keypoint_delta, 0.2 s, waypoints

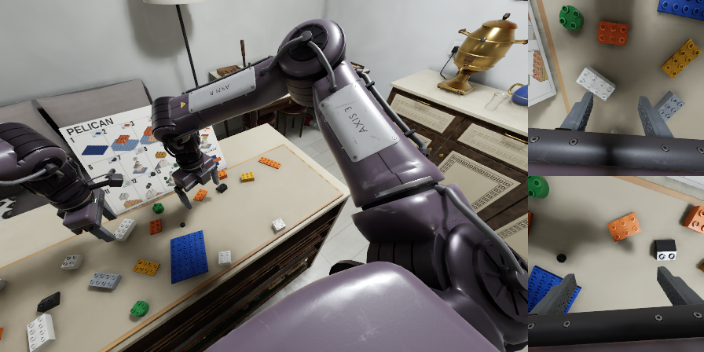R -194 490 383, 0 100 0, 57 0 82, 108. L -415 479 257, 0 100 1, 41 1 -91, 59. Base. Camera 581, 0 73 68, 100 0 0

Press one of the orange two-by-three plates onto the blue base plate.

R508492554523501489476499515 L536515524 B500500500
